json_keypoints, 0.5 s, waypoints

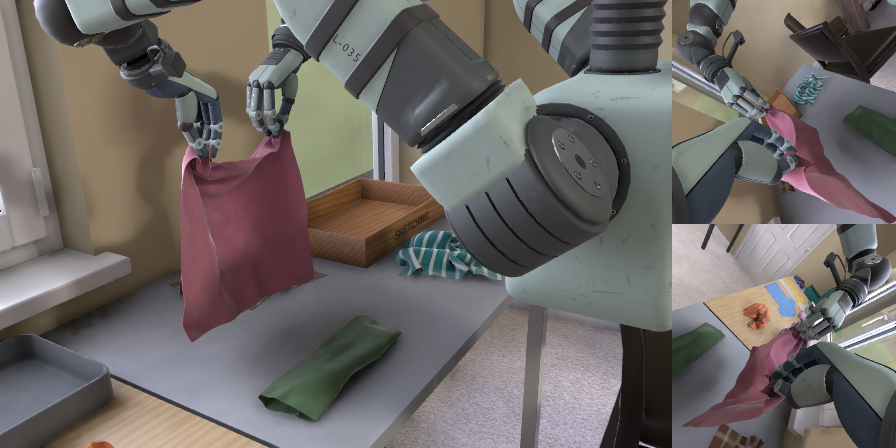R 525 -28 1053, 2 4 -100, 5 100 4, 0, tips 13 40 101, 18 47 104, 3 49 104, -10 44 102. L 521 128 1052, -1 -5 -100, -6 100 -5, 0, tips 14 -39 102, 18 -49 105, 3 -48 104, -11 -45 102. Base. Camera -79 681 1223, 55 -77 -33, -82 -57 -4
{"right": {"points": [523.1, -33.3, 1172.7, 524.6, -38.1, 1052.4, 525.5, -18.2, 1053.3], "thumb": [12.8, 40.0, 100.9], "index": [18.2, 46.9, 104.5], "middle": [2.9, 49.2, 104.2], "ring": [-10.2, 44.2, 102.5]}, "left": {"points": [521.6, 133.2, 1172.2, 520.0, 137.6, 1051.9, 521.2, 117.6, 1052.8], "thumb": [13.6, -38.5, 101.8], "index": [18.4, -49.0, 104.8], "middle": [3.2, -47.6, 104.2], "ring": [-10.7, -45.1, 102.1]}, "base": [0.0, 0.0, 0.000]}

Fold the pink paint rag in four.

{"right": {"points": [523.1, -33.2, 1172.8, 524.6, -38.0, 1052.4, 525.5, -18.0, 1053.3], "thumb": [15.1, 51.7, 95.2], "index": [17.1, 37.3, 100.5], "middle": [3.7, 45.1, 102.3], "ring": [-10.2, 44.1, 102.5]}, "left": {"points": [521.8, 133.1, 1172.0, 520.2, 137.6, 1051.7, 521.4, 117.4, 1052.6], "thumb": [14.7, -52.1, 95.2], "index": [17.1, -38.4, 100.5], "middle": [3.5, -43.3, 102.3], "ring": [-10.7, -45.0, 102.1]}}
